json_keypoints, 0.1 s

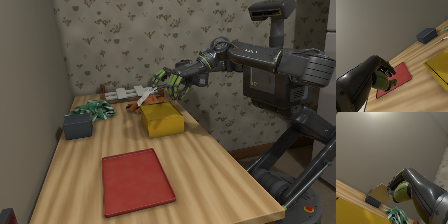R 595 -113 188, 87 -15 -48, 47 -8 88, 0, tips 15 37 124, 22 48 124, 6 48 124, -10 43 56, -22 42 51. L 605 129 200, 34 -6 -94, -93 15 -35, 11, tips 15 -34 124, 21 -60 125, 4 -60 125, -13 -61 122, -28 -63 110. Base. Camera 971 932 456, -36 -87 -33, -91 40 -8
{"right": {"points": [490.9, -94.5, 245.8, 590.1, -111.8, 179.7, 599.5, -113.4, 197.3], "thumb": [15.1, 36.7, 123.7], "index": [22.4, 48.1, 124.2], "middle": [6.2, 47.5, 124.2], "ring": [-10.1, 43.5, 55.7], "little": [-22.0, 41.9, 50.8]}, "left": {"points": [563.8, 136.8, 313.1, 590.0, 131.6, 195.1, 619.0, 126.8, 205.9], "thumb": [14.5, -33.6, 124.4], "index": [21.2, -60.0, 125.3], "middle": [4.0, -59.9, 125.4], "ring": [-12.8, -60.8, 122.0], "little": [-27.6, -62.9, 109.6]}, "base": [0.0, 0.0, 0.000]}

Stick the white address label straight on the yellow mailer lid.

{"right": {"points": [473.6, -84.0, 242.6, 573.4, -102.0, 177.8, 582.6, -103.7, 195.5], "thumb": [15.4, 47.4, 120.3], "index": [21.2, 42.8, 122.0], "middle": [5.5, 42.9, 121.7], "ring": [-10.3, 43.7, 55.4], "little": [-21.6, 41.7, 51.3]}, "left": {"points": [563.9, 137.0, 313.9, 590.1, 131.7, 195.9, 619.4, 126.9, 206.8], "thumb": [14.6, -33.3, 124.5], "index": [21.2, -60.2, 125.3], "middle": [4.0, -60.0, 125.4], "ring": [-12.8, -60.7, 122.0], "little": [-27.6, -62.8, 109.6]}, "base": [0.2, 0.1, 0.000]}
